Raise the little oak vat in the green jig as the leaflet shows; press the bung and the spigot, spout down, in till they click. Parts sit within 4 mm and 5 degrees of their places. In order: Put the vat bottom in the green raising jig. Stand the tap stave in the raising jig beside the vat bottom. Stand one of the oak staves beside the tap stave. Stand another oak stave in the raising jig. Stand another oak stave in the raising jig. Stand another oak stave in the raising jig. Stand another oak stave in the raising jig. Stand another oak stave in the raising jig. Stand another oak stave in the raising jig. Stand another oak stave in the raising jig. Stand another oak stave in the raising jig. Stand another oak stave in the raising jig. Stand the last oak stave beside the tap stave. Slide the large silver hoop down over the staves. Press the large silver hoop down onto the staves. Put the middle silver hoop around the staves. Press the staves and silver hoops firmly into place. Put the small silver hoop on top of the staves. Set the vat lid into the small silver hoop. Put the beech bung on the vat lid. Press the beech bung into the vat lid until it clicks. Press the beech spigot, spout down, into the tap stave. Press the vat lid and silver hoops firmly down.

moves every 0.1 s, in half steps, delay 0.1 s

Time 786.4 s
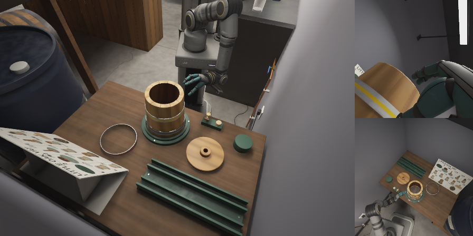C551 R516646413421531448475405482081t513493604i520586605m505586606e557580464

R483502491494498509500e513522492
R480502487492498513500m500501500e516530490
R478502486492498511500t500499500e517530493
R480500487494498509500i500503499e515522496
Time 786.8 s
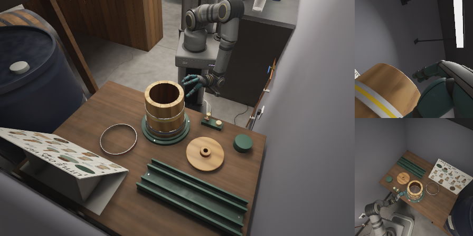C551 R514646412420525446480403485081t513490603i520586605m505589605e559583463

R482500489e514512500
R483498491
R485500492500500500500
R485500492
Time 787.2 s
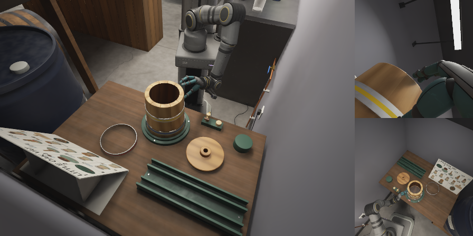C551 R511646410419521445483402486081t513489603i520588605m505589605e561586463

R485500492
R485500492
R485500492
R489500492
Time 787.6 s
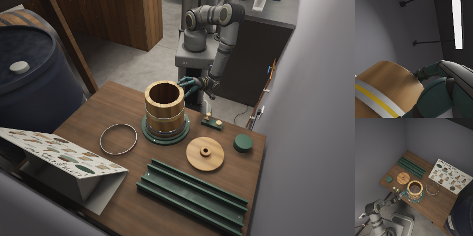C551 R509646409419522445483402486081t513489603i520588605m505589605e561587462

hold
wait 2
R496498499t500506501m500497500
R496496499m500494500
Rt500505501i500499500m500499500
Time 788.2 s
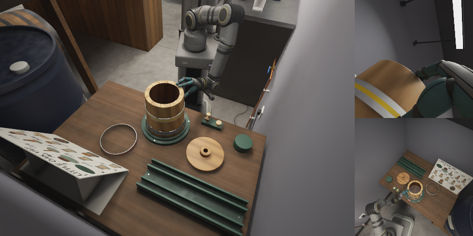C551 R508646408419522445483402486081t513490603i520589604m505589605e560587462

R494494499t500511503i500495502m500497501
Rt500520504i500493502m500494501
Rt500516503i500497501m500496501
hold
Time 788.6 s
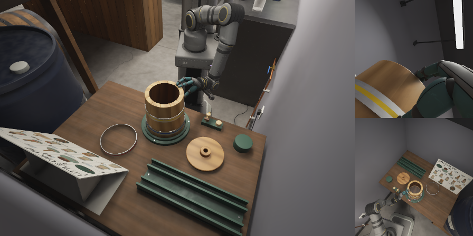C551 R508645408419522445483402486081t512491604i520585606m505585606e560586462

R496498497t501516503
Ri500497501m500497500
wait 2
R494496497
hold
R494494497
hold
Rt501517503
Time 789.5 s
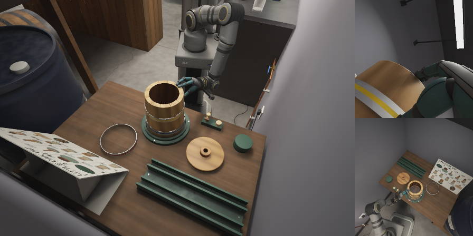C551 R508645408419523445483403485081t512492604i520585606m505585606e560586462

Rt501518503
hold
hold
Rt502518503m500497501
R494496497
hold
Rm500497500
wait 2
Rt502519503i499497501
Rt502520503m500496500
Rt502521503i499496501
Rt502523503i500496501m500495500
Rt502524503
Rt502525503i500495501m500494500
R494496499t502526502
R496496501498500502500t502527502i500494501m500493500
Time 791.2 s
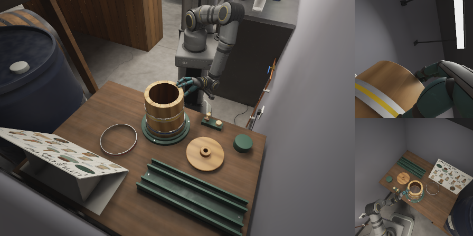C551 R508645408419523445483403485078t513493604i520584606m505583606e560586462

R496496501496500501500t502528502m500492500
R496496501t502528502i500493502
R495496503t502529502i499493502m499491501
R493496503495500503500t502523502i499495501m499493500
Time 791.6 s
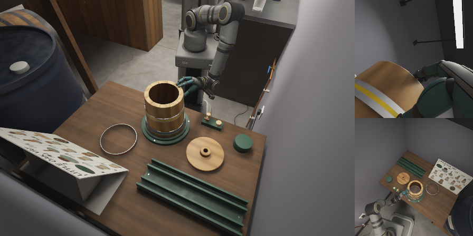C551 R508645408420522445483403486076t513495605i520584606m506583606e560586462

Rt502516502i499498500m499497500
Rt501513500i500496501m500497500
Rt500507500i500499500m501500500
Rt500504500i500502500m500502500
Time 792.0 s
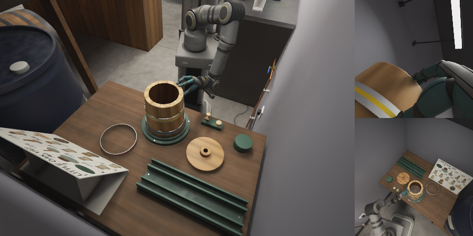C551 R508644409420521445483402487069t512500606i520581607m505581606e560586462

hold
Rt500506500m500500499
Ri500500499m500499500
Rt501507501i500499500m500498500
Rt501510501i500497500m500497500
Rt501511501i500499500m500497500
R494502497t500505500m500499500
Rt500500499i500501500m500501500
R496502499t500499500i500502500m500502500
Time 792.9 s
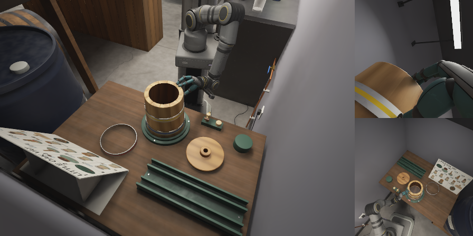C551 R508644409419521445484402487070t512499605i520581607m505581606e560586462

R498500502t500498500i500502499m500503500
R507500507t500497500m500503500
R518498513t500496500m500504500e517498511
R529496521t500491499i500505499m500505500e529498519
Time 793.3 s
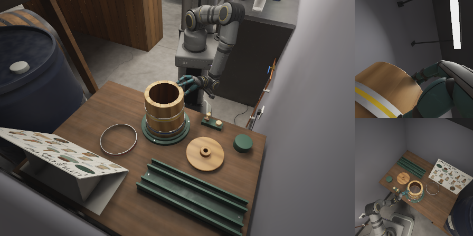C551 R509644410419520445484402488074t512496604i520581607m505584606e560586462

R535494524t500494499i500508498e535496524
R529494521m500503500
hold
R505498505
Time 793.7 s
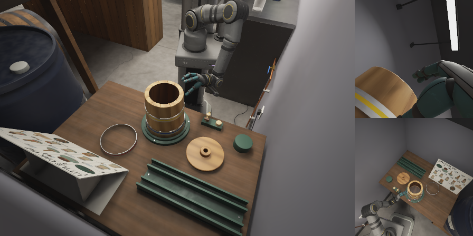C551 R514643413419520444484402488081t512490603i520588605m505589606e565585465

hold
hold
R498472500506502489500t500503501i500495501m500497500
R498444500512502478500t500504501i500493501m500495499
R496418499519504469500t500504501
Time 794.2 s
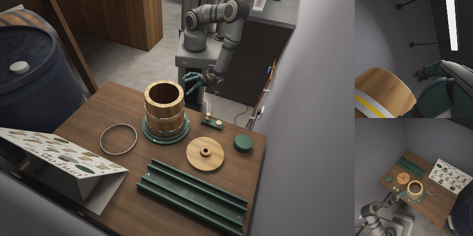C551 R515642413419521445483402487081t512490603i520587605m505589606e565584467

R494410499522504463500t500506501i500494500m500495500
R483424495530504452500t500510500m500491500
R467446493535506443500t500510500i500496500m500495500
R453476488541506436500t500503500i500496500m500495500
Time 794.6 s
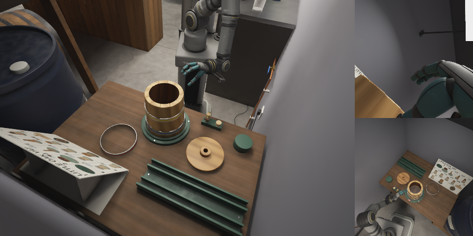C551 R513629413427549453459413474067t513500605i520578606m505579605e550558484

R445498487541506432500t500503500i500496500m500495500
R442514485542506430500t500507500
R442520485541504432500t500501500m500498500
R454524485531502446500t500504500i500497500m500497500
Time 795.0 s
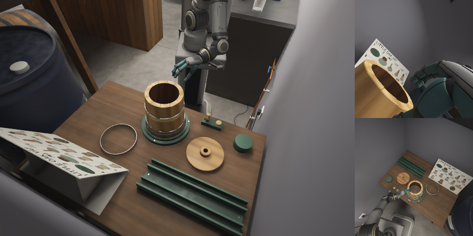C551 R506629412447579469432438460058t513504605i520574605m505575605e540552493

R469528489520500463500t500499500i500499500m500499500
R483536493511500480500
R492540497m500501500
R496534501
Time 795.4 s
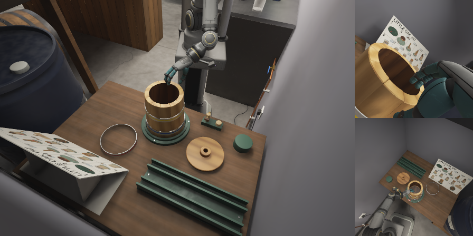C551 R501635411469593482419464454054t513506605i520573606m505573605e536551494

R499524506
R500514510
R500506512
R500502512
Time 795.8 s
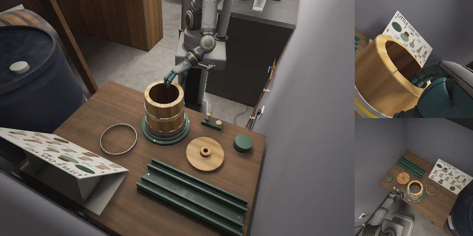C551 R501639412470594483418466453055t513506605i520573606m505574605e537552492

R500500512
hold
hold
Rm500498500
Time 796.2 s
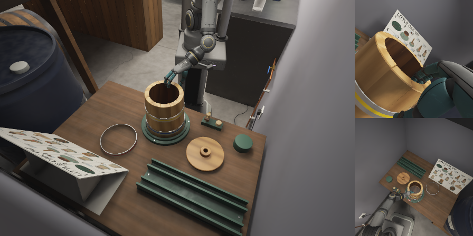C551 R501640413470594483419466453056t513506605i520573606m506575605e536551493

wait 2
R499500504m499497500
R499500506
R499500508
R499498508m498496500
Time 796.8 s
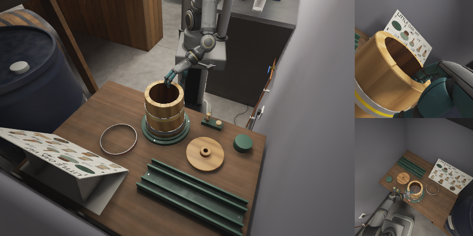C551 R501640414470594483419466453056t513506605i520573606m506576605e536551494

hold
hold
Rm498494499
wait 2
R499500506m498493499
R499500508
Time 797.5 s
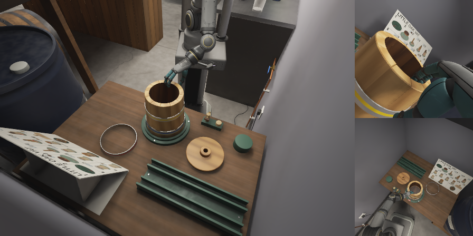C551 R501640414470594483419466453056t513506605i520573606m506575605e536551494

R500500510
R500498510
R500498510m497492499
hold
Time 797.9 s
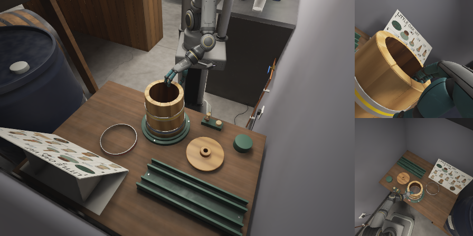C551 R501640415470594483419466453057t513506605i520573606m506576605e536551495

Rm497491499
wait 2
R498500502m498490499
R498500498
R497500495
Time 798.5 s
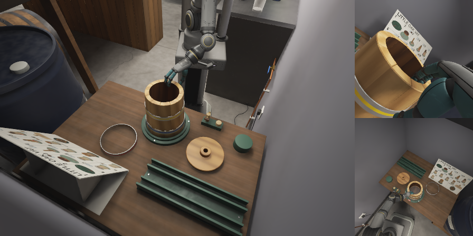C551 R501640415470594483419466453056t513506605i520573606m505575605e536551495

R497500493m498490499
R499500494m498490498
R499500492
R500500490
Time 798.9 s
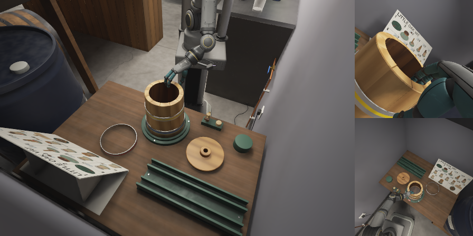C551 R501640414470594483419466453054t513506605i520573606m504572605e536551493

R500498490m500494499
R500498490m500497500
R500494490m500499500
R498484489m500501501
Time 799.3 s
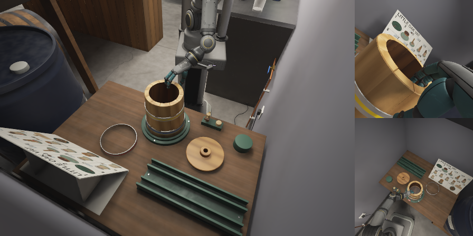C551 R501640412470594483418466453052t513506605i520573606m504567604e537552492

R497472491m501504501
R497462493m502506501
R499458496
R498470498m501503500
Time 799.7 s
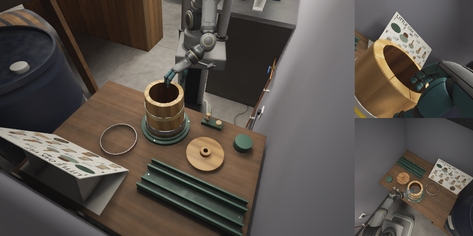C551 R501636411470594483418466453054t513506605i520573606m504570605e536551494

hold
hold
hold
R498472500
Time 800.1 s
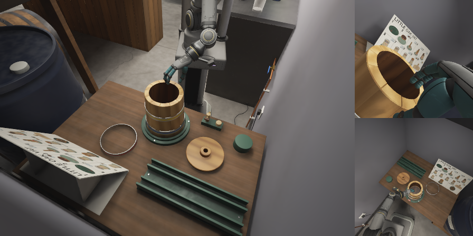C551 R501632410470594483418466453055t513506605i520573606m505573605e535550496

R494444499500498500500t500501500i500498500m500497500
R469430493496488501500t500507500i500493500m500492500
R435436486493478503500t500510500i500489500m500488500
R399458476489464506500t500510500i500489500m500488500
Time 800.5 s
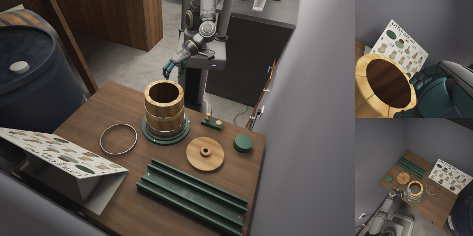C551 R498624410470594481420465451048t513509605i520569606m505568605e533549500

R375480470486456510500t500510500i500489500m500489500
R379498473487454508500t500509500i500494500m500495500
R400506480491462507500t500504500i500495500m500496500
R421510487493468505500i500498500m500499500
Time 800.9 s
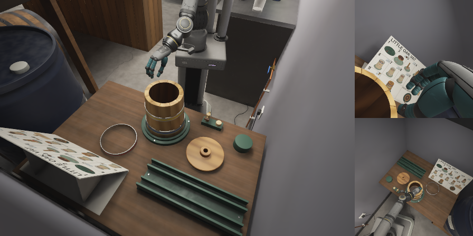C551 R477620404472590466437456435024t513521605i520557606m505557605e529549501

R431508489495474503500t500506498i500496499m500496499
R433508487495476503500t500502500i501500500m500499500
R429514487495474503500
R426524484493470505500i500501500m500501500e429520473
